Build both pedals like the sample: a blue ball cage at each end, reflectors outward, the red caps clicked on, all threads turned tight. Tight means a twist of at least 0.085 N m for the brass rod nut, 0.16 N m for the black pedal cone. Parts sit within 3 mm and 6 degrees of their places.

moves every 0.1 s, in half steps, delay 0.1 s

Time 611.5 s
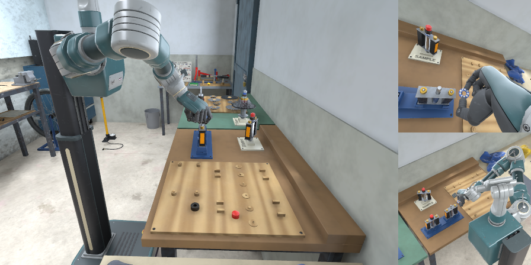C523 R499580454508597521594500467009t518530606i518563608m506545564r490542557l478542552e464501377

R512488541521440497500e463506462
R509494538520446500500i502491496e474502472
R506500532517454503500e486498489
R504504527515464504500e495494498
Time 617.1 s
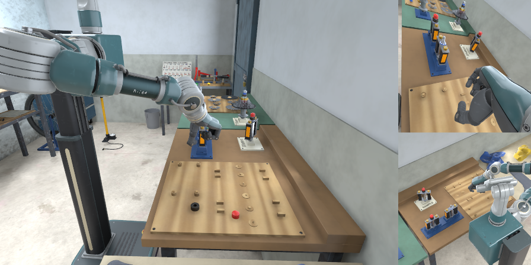C523 R499584413487598514567499574021t517522607i517572608m506544574r490540566l479539559e424513349

R491538394488470488500
R492542396490470487500
R491548400491472486500
R491554405491474486500
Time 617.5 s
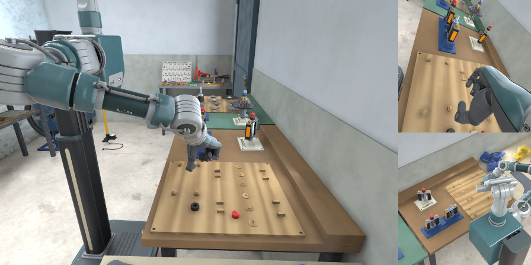C523 R498593390493600505551499586021t517522607i517572608m506544574r490540566l479539559e418517348

R492558420493478490500
R494560443494482492500e521510503
R498556468496488495500e525506506
R498544486
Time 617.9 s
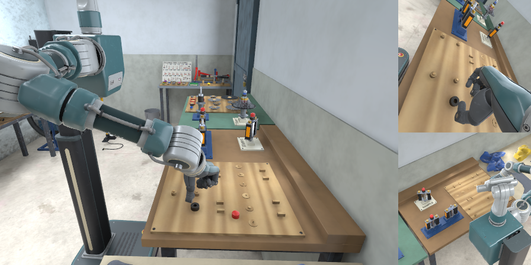C523 R496605375499600501537500593021t517522607i517572608m506544574r490540566l479539559e418520348

R497528497
R496510502499500498500
R499500503
R499498503
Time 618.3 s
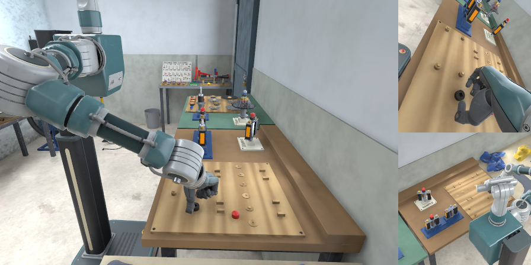C523 R497610373500600500536500593021t517522607i517572608m506544574r490540566l479539559e421521348

hold
R497500503
R497506503
R497510503
R499510503
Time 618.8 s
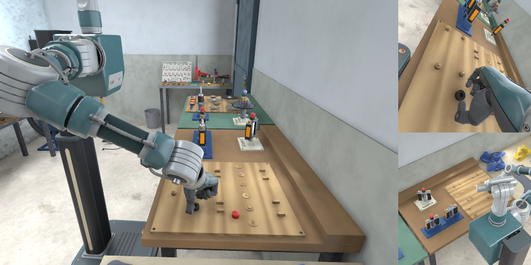C523 R496611374500600500536500593021t517522607i517572608m506544574r490540566l479539559e421521349

R499510503
R498510501
R498508501
R496506502
